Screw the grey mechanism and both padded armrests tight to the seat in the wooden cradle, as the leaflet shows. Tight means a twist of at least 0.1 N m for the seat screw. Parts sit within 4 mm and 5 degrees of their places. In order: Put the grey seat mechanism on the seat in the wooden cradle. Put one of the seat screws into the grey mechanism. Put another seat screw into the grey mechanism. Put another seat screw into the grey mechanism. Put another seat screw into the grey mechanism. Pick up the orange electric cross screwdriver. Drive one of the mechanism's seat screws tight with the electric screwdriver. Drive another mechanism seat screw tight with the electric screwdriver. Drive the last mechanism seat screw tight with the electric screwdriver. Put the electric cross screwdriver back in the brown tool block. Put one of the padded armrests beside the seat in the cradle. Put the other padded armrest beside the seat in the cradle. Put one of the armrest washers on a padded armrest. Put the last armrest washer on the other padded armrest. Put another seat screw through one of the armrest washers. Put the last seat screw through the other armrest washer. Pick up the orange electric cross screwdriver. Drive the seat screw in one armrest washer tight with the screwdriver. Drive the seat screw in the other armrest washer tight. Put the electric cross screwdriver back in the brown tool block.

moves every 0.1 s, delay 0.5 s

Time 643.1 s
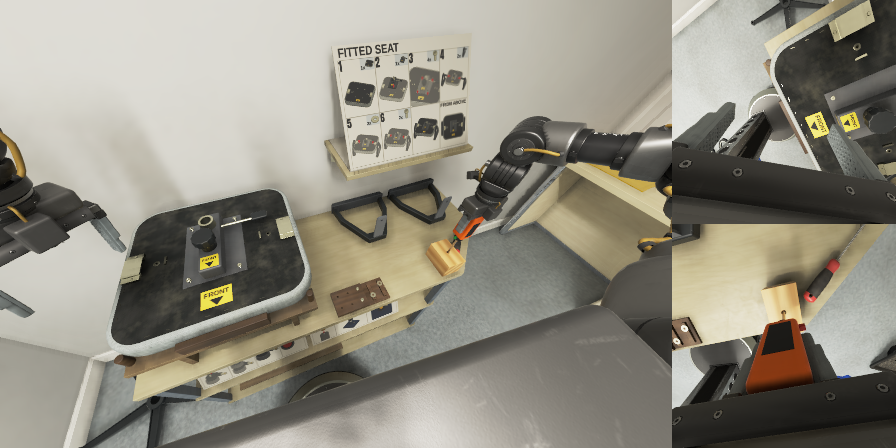C550 R601635360500600501593500537042e634545315 L403579290491599486533516593110e373489252 E485550

R455455503500513500500e470462515
R455456503500512500500e468462513
R455457503500512500500e464458510
R454457503500512500500e462461509
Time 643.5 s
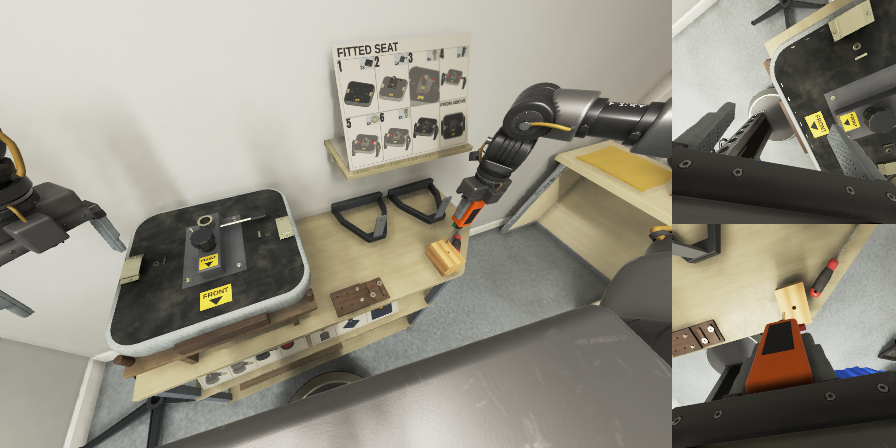C550 R592620361500600500597500526042e631537316 L403578290490599486533517593110e373489252 E485550

R453457503500512501500e460461506
R453457504500511501500e460463504
R455458503500511500500e459465502
R460464503500509500500e462468499
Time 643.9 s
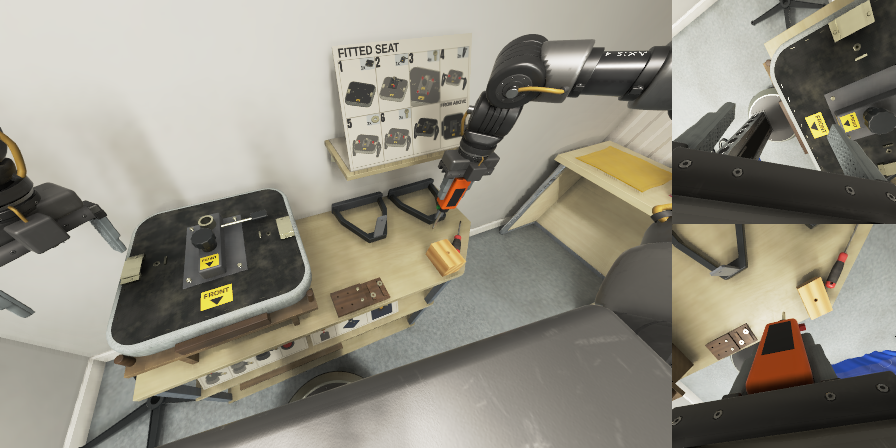C550 R575603362500600501600500509042e620522322 L403579290491599486533517593110e373489252 E485550

R467470502500508500500e467474497
R476477502500506501500e476482497
R484484501500504500500
R492491500500502500500
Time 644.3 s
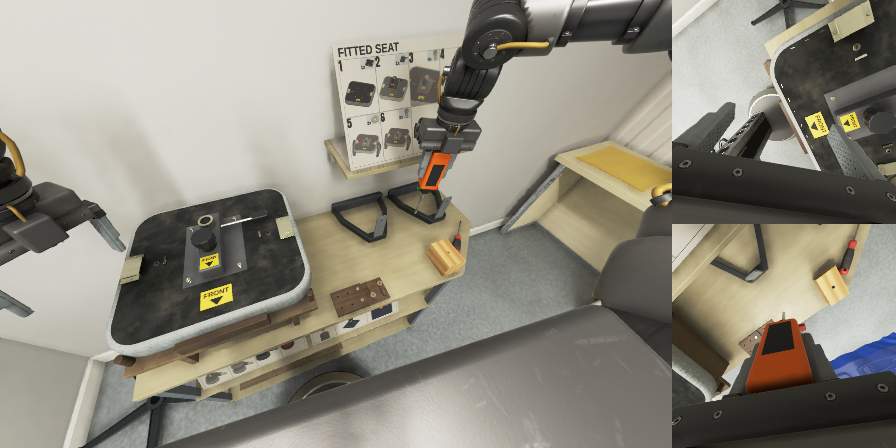C550 R557586364500600500600500493042e605507324 L403579290491599486533517593110e373489252 E485550

R497496500
hold
hold
hold
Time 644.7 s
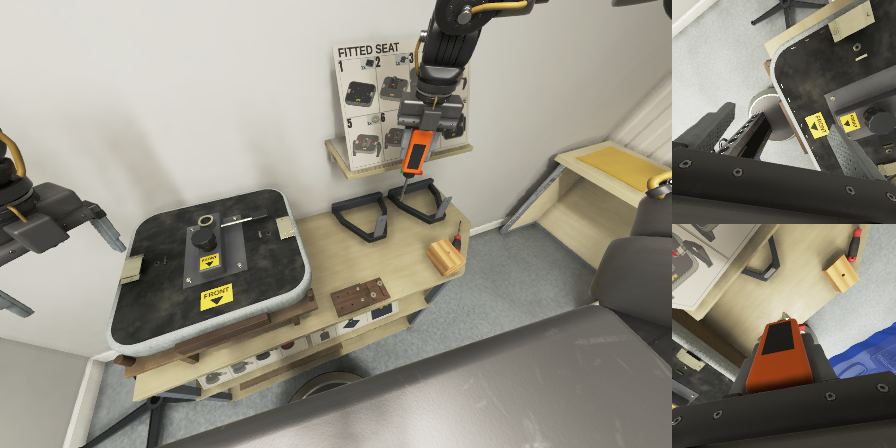C550 R545576365500600500598500483042e592496324 L403579290491599486533517593110e373489252 E485550

B500500503
B500500511
B500500524
B500500537
R497498499 L498500498 B500500548
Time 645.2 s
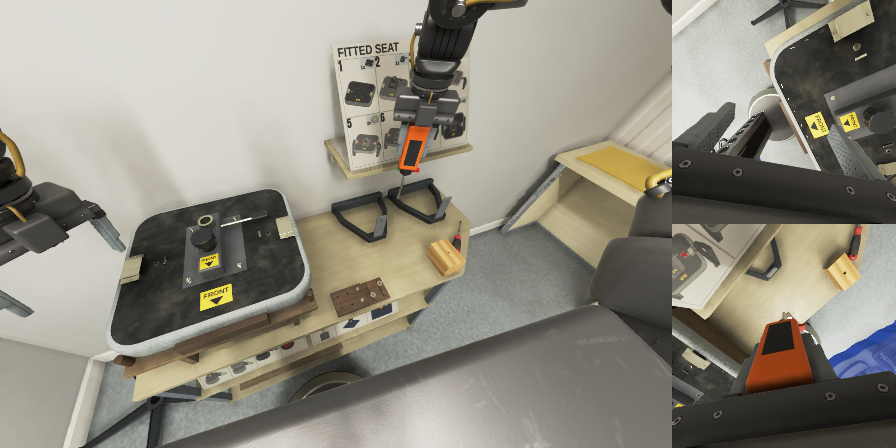C550 R543574365500600500598500481042e589495324 L403578290491599486533517593110e373489252 E485550

L497500498 B500500558
R497498500 L498500498 B500500567
B500500574
B500500578
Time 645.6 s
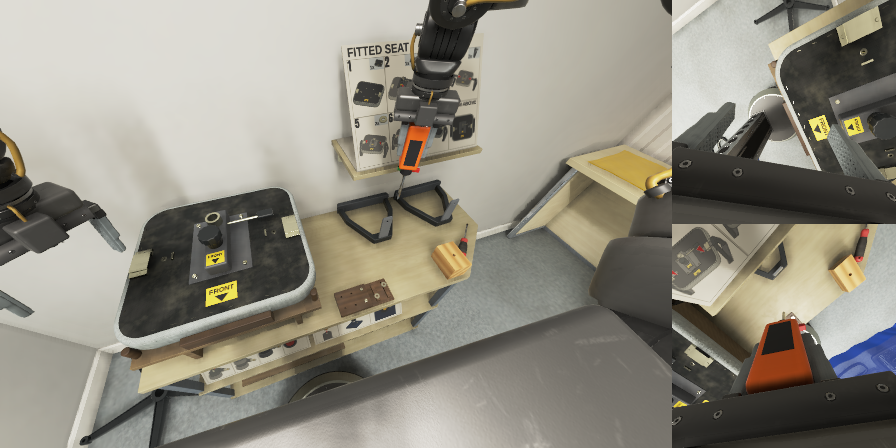C550 R543574365500600500598500481042e590495322 L403578290490599486533517593110e373489254 E485550

B500500580
B500500579
B500500578
B500500573
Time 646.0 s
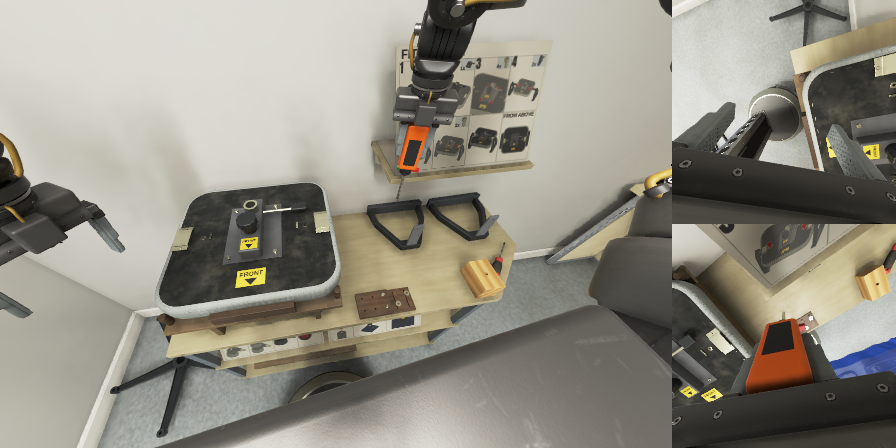C550 R543574365500600500598500481042e592495321 L402578290491599486533517593110e374489255 E485550

B500500567
B500500558
R501499499 B500500548
R502499499 B500500537
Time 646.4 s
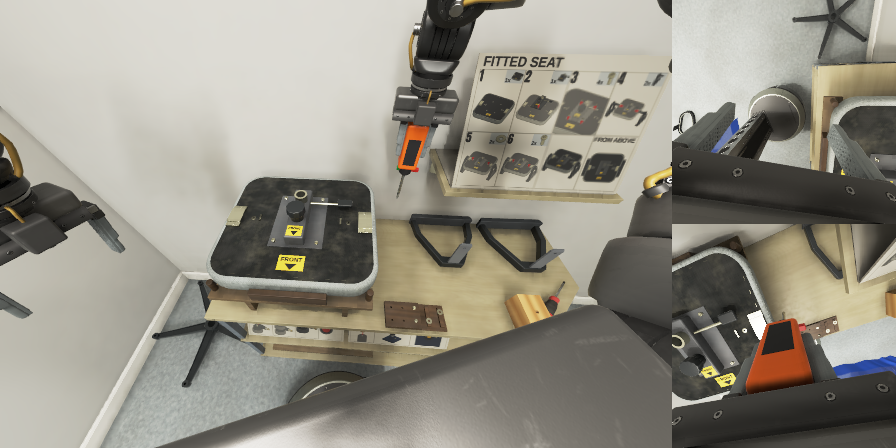C550 R543574365500600500598500481042e592495321 L403579290491599486533516593110e374489255 E485550

B500500525
B500500512
R503499499 L502500501
hold
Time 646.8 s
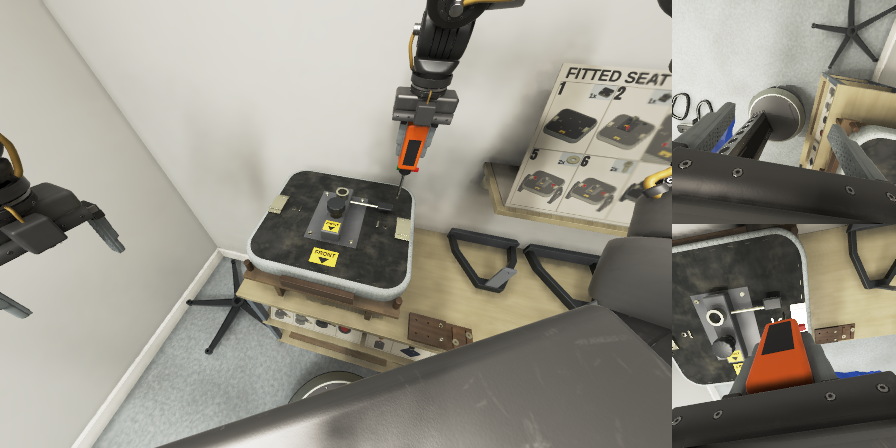C550 R543574365500600500598500481042e591495322 L403579290491599486533516593110e374489254 E485550

hold
hold
hold
R495503506500502500500
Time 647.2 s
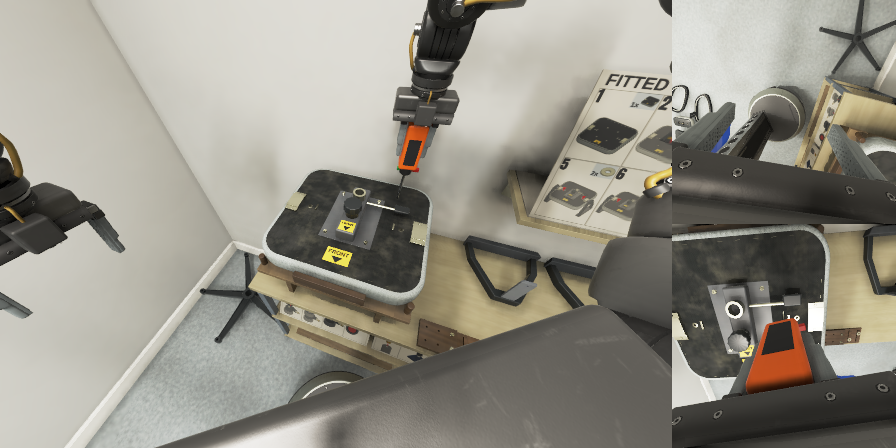C550 R543574365500600500598500481042e589495324 L403579290491599486533516593110e373489252 E485550

R491508515500504500500
R486515524500506500500
R483519530500507500500
R483521528500508500500
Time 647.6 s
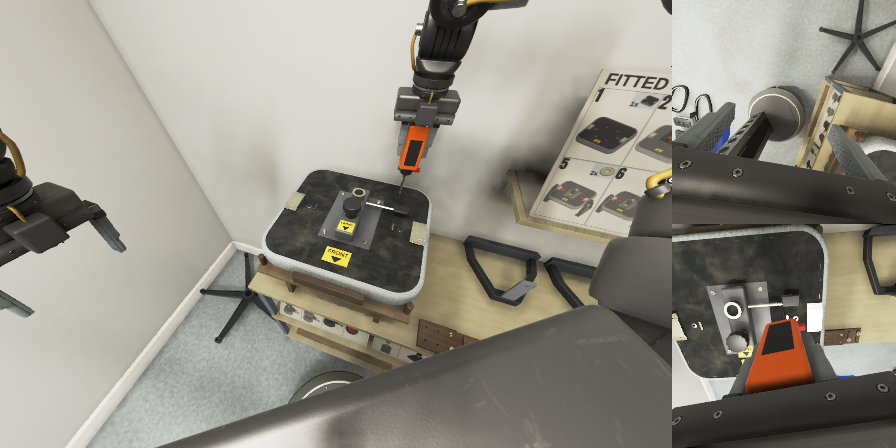C550 R543574365500600500598500481042e589495324 L403579290491599486533517593110e373489252 E485550

R485520523500507500500
R490517514501506500500
R494512508501504500500
R498506503
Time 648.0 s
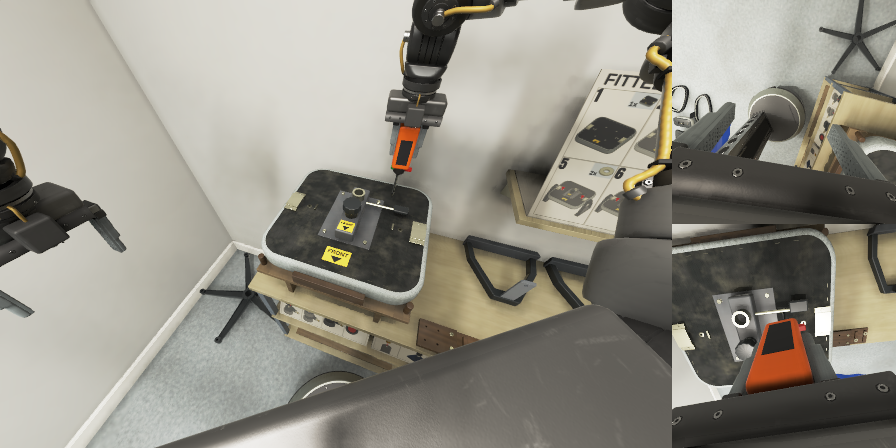C550 R539578371500600500597500476042e585498327 L403579290491599486533516593110e373489252 E485550

R499502500
hold
hold
hold
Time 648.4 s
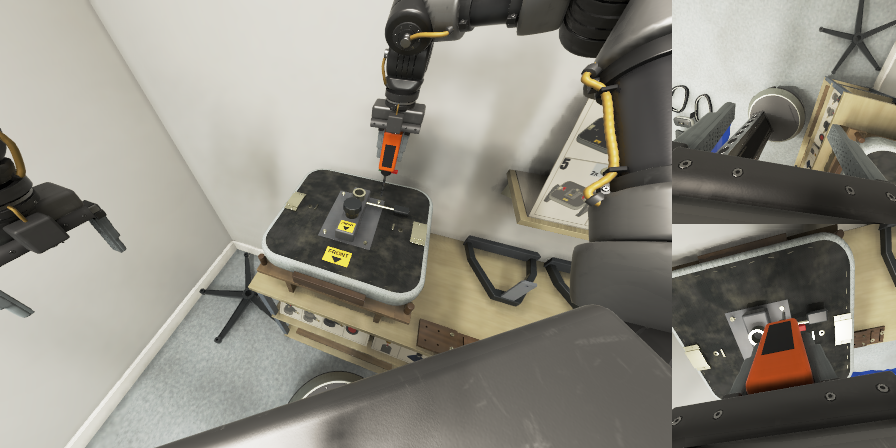C550 R535586379500600500594499467042e576504333 L403579290491599486533517593110e373489252 E485550

hold
R501499500
R501505500
R501511499
R500513499
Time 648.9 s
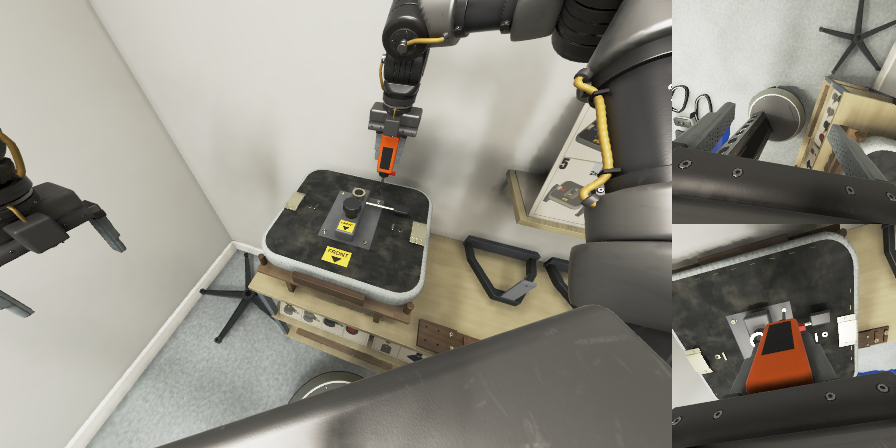C550 R534588380500600500594500466042e575505334 L403579290491599486533516593110e373489252 E485550

R500510499
R500507499
R500507499
hold
R501506501
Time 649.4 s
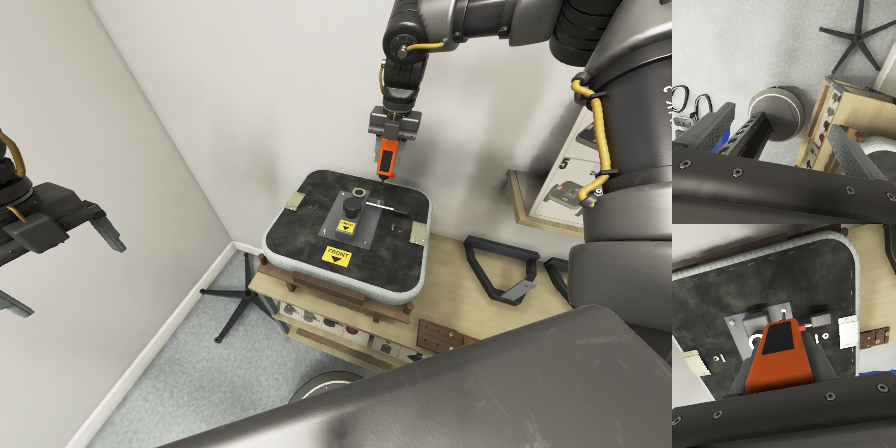C550 R534591380500600500594500466042e576507335 L403579290491599486533516593110e373489252 E485550

hold
R501506501
hold
R500506500
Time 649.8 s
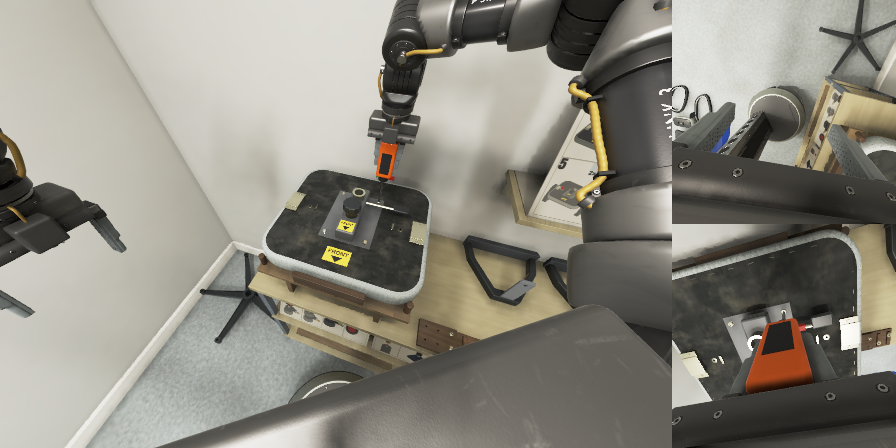C550 R534592380501600501594500466042e576508337 L403579290491599486533516593110e373489253 E485550

hold
hold
R501506501
hold
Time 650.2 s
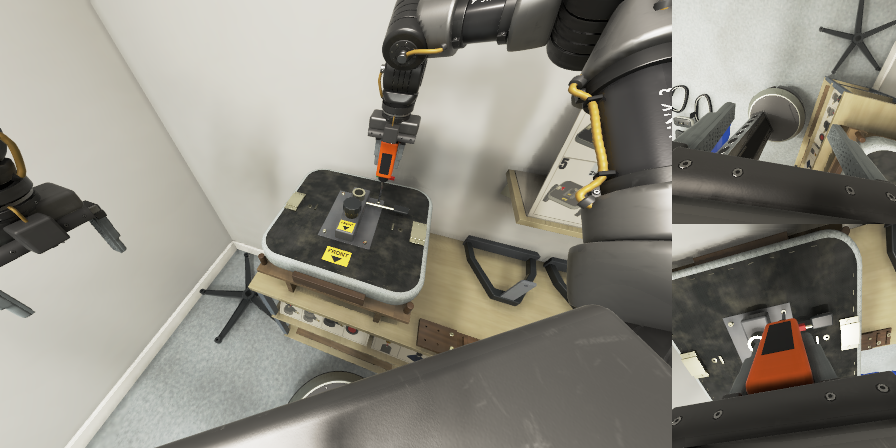C550 R534592380500600500594500466042e576508336 L403579290491599486533516593110e373489253 E485550

hold
R500506500
hold
hold
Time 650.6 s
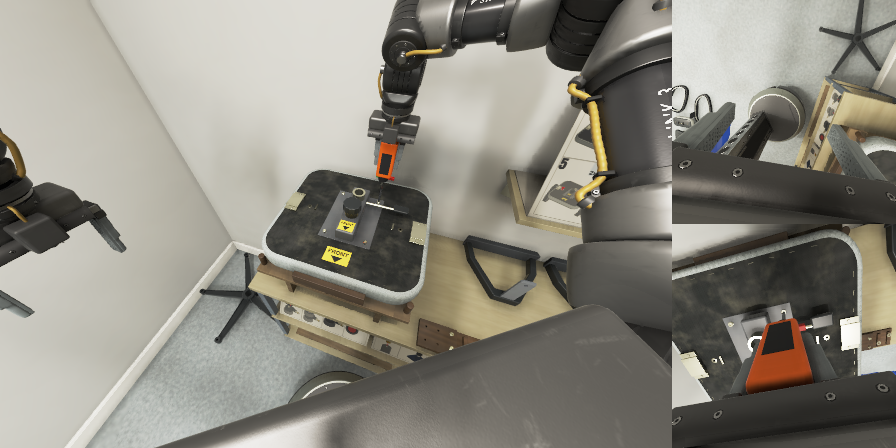C550 R534592380501600501594500466042e576508336 L403579290491599486533516593110e373489253 E485550

R501506501
hold
R500506500
R500506500
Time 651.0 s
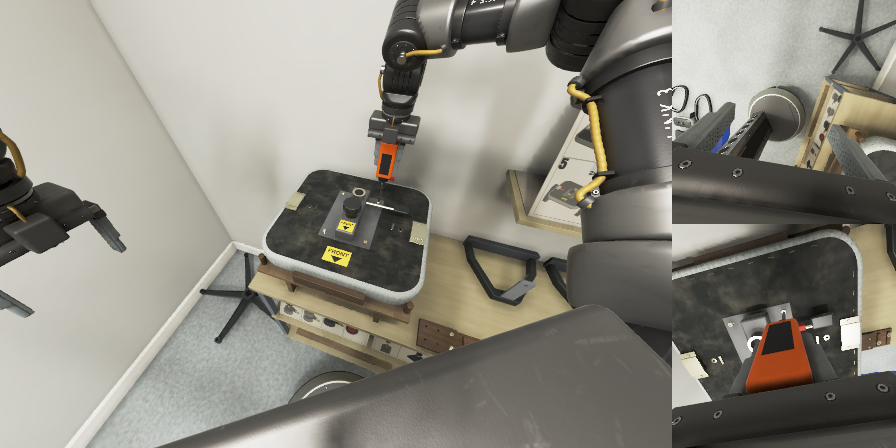C550 R534592380501600500594500466042e576508336 L403579290491599486533516593110e373489253 E485550

hold
R501506501
hold
R501507500
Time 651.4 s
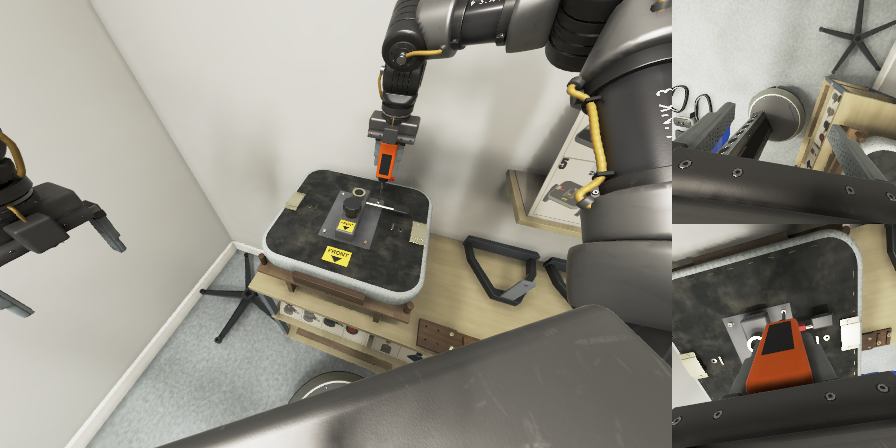C550 R534592380501600500594500466042e576508336 L403579290491599486533516593110e373489253 E485550

R500506500
hold
hold
R501507501
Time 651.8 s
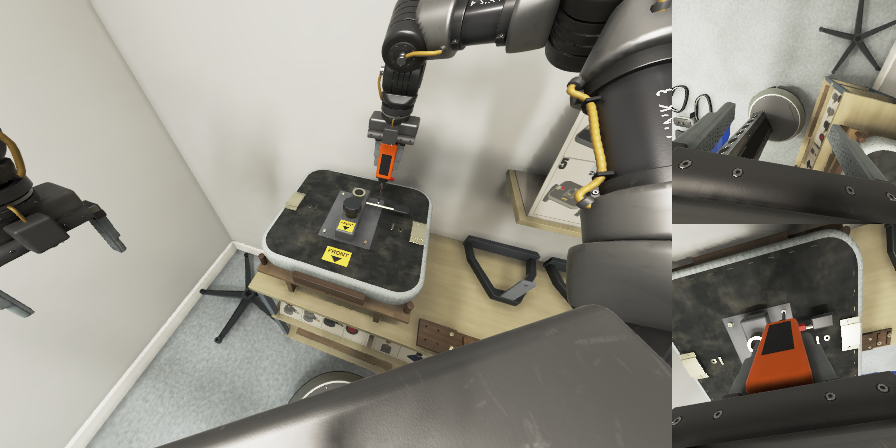C550 R534593380501600500594500466042e576508336 L403579290491599486533516593110e373489253 E485550

hold
hold
R501506500
hold
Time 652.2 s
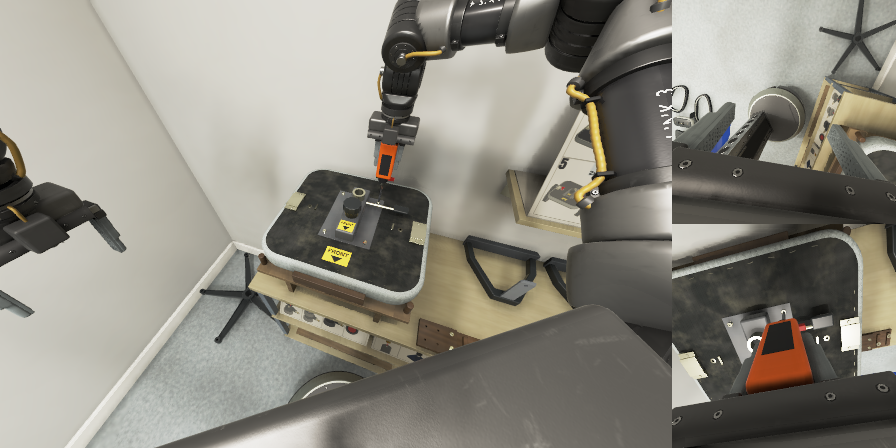C550 R534593380501600501594500467042e576508337 L403579290491599486533516593110e373489253 E485550

R501506500
R501507500
hold
hold
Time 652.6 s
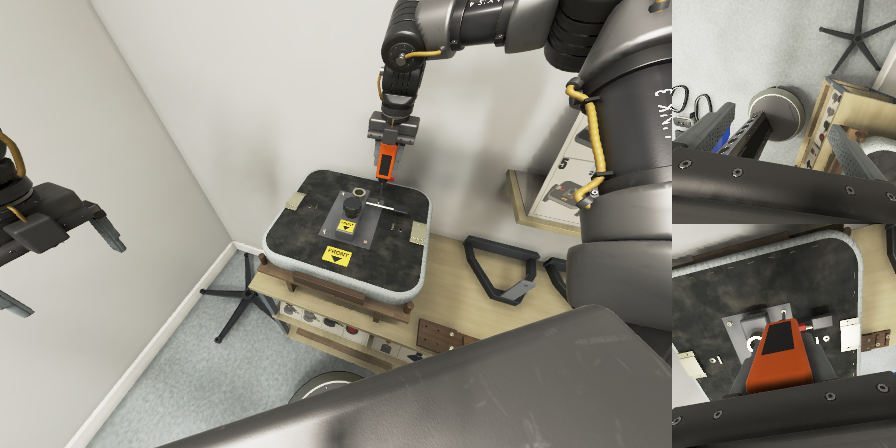C550 R534593380501600500595499468042e576508337 L403579290491599486533516593110e373489253 E485550

hold
R501504501499499501500
R501502501499496501500
R501500501499494501500
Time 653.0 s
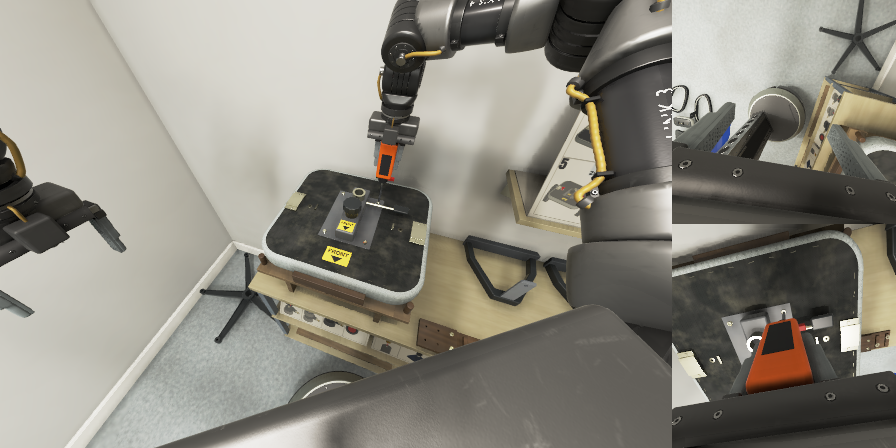C550 R534593380501600501595499468042e576508337 L403579290491599486533516593110e373489253 E485550

R500498500500494500500
R500492500
R499485500
R497477501
R494475503500501500500
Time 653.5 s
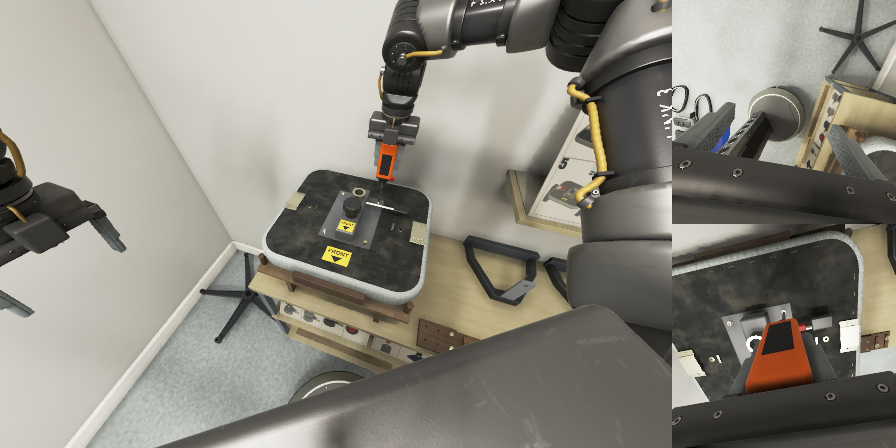C550 R534593380500600500595500469042e576508336 L403579290491599486533516593110e373489253 E485550

R487473508500502500500
R478474513500503500500
R468478517499503500500
R461486519500503500500
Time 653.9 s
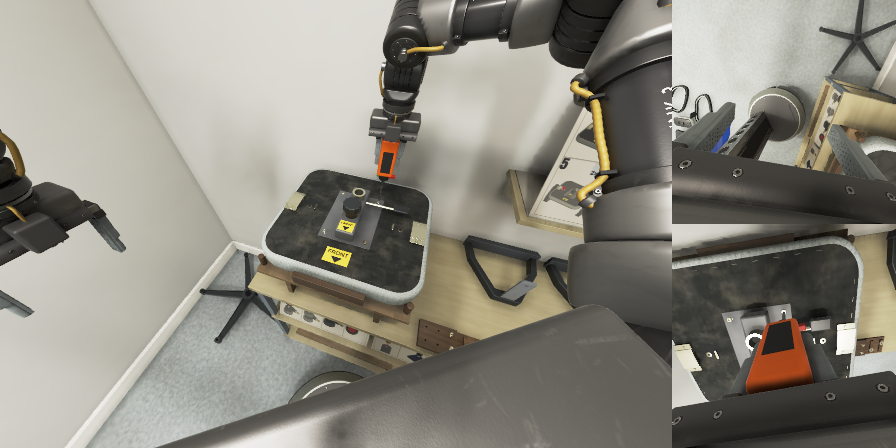C550 R534590380500600500597500475042e576507335 L403578290491599486533517593110e373489252 E485550

R458497516500502500500
R459507512500502500500
R466516506500503500500
R474522503
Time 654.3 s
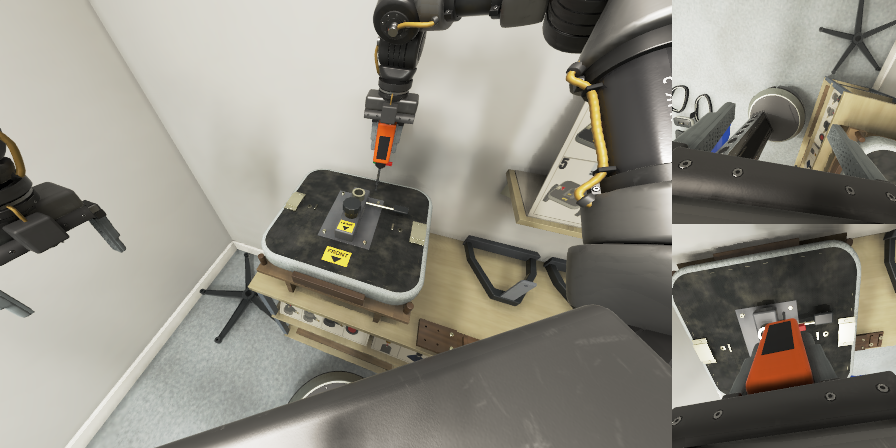C550 R529580383500600500596500473042e568502334 L403578290491599486533516593110e373489252 E485550

R484522501501502501500
R492518500500501501500
R497510500
hold
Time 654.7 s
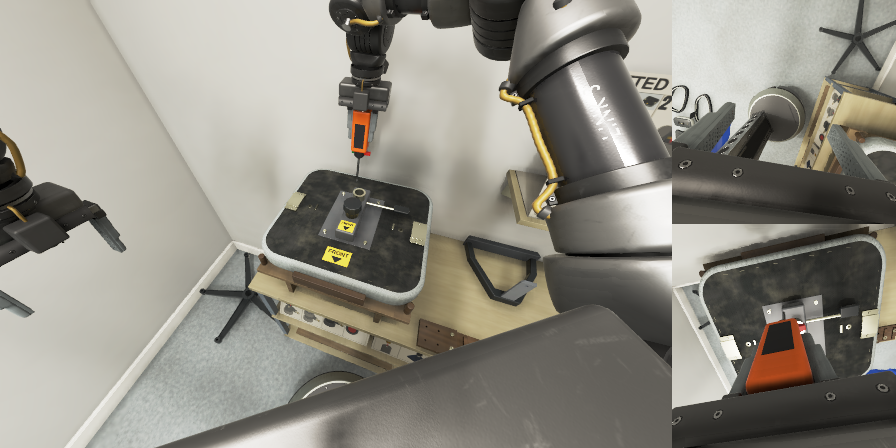C550 R514578389500600499595500470042e547506335 L403579290491599486533516593110e373489252 E485550

hold
hold
hold
R501502499
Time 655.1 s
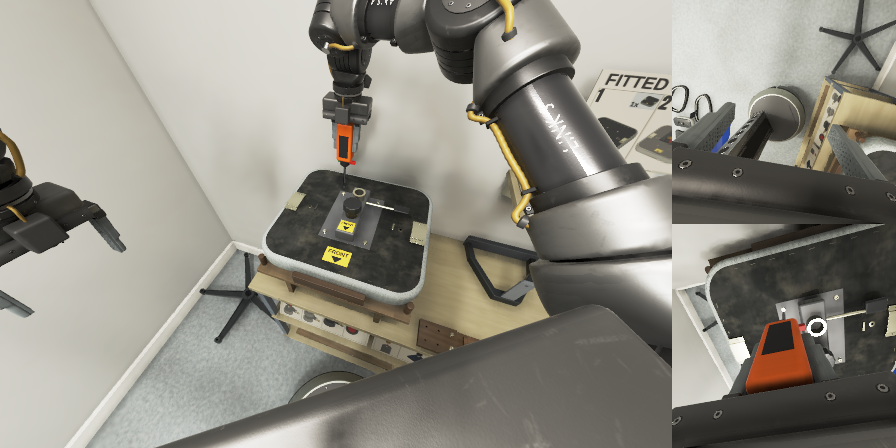C550 R506587390499600499594500467042e541512337 L403579290491599486533516593110e373489252 E485550

R502509499
R502513499
R501511499
R500507500
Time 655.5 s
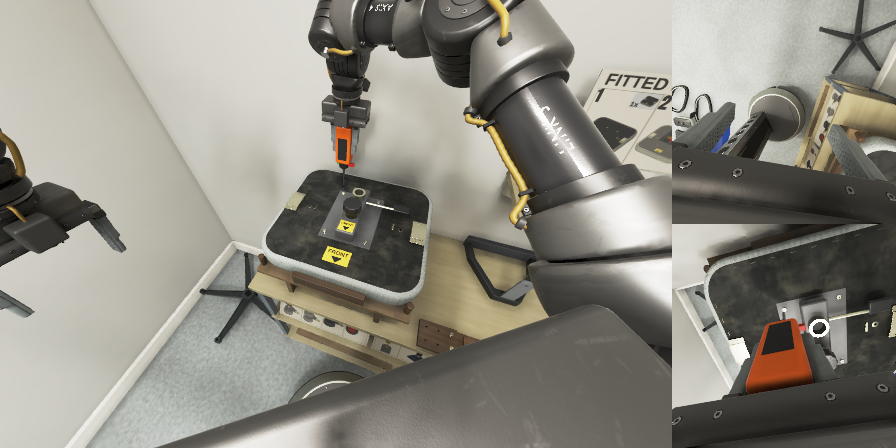C550 R506588390499600499594500467042e540513337 L403579290491599486533516593110e373489252 E485550

R500507499
hold
hold
hold
